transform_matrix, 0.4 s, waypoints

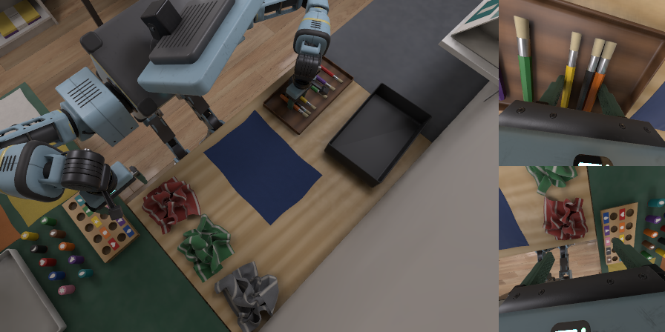R 336 -351 239, 0 0 -100, 0 -100 0, 110. L 393 319 17, 0 0 -100, 3 -100 0, 62. Base. Camera 701 -241 1004, -23 23 -94, 70 71 0
right matrix: 1.000 0.000 0.000 0.336 0.000 -1.000 0.000 -0.351 0.000 0.000 -1.000 0.239; gripper: 0.110
left matrix: 0.999 0.032 -0.003 0.393 0.032 -0.999 0.000 0.319 -0.003 0.000 -1.000 0.017; gripper: 0.062
base: 0.000 0.000 0.000

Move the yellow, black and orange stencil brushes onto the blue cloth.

right matrix: 1.000 0.000 0.000 0.336 0.000 -1.000 0.000 -0.351 0.000 0.000 -1.000 0.240
left matrix: 0.999 0.032 -0.009 0.392 0.032 -0.999 0.012 0.320 -0.008 -0.012 -1.000 0.017; gripper: 0.056
